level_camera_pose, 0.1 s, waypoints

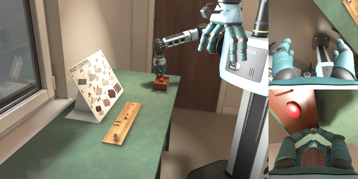R 191 537 1565, 13 95 28, -90 0 43, 15, tips 18 -15 130, 19 17 130, -19 5 128, -19 -5 128. L 259 165 685, 0 100 0, -44 0 90, 112, tips 19 66 131, 19 -66 131, -19 -66 131, -19 66 131. Base. Camera 617, 1 39 92, 100 -2 0
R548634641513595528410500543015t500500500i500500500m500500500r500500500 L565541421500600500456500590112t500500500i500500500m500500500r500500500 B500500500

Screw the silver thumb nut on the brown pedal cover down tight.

R549634640527595515450500586000t500518491i500471484m500477485r500523486
